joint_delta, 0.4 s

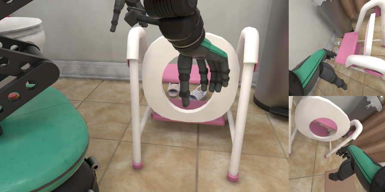R joints -7 45 -6 106 27 -27 6, 419 -325 357, 1 -7 -100, 96 28 0, 74, tips 15 5 125, 21 92 126, 4 95 125, -12 92 122, -28 94 107. L joints 22 18 -45 115 -18 -74 51, 461 35 447, 0 0 -100, -100 0 0, 96, tips 15 12 123, 21 -106 124, 4 -106 125, -13 -107 122, -28 -104 102. Torso joints 34. Camera 81 -658 583, 47 76 -44, 84 -54 -4

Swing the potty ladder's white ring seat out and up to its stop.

R720483266328548565355475t501524498i500489500m500491499r500499500l500499500 L490527521530522498488500
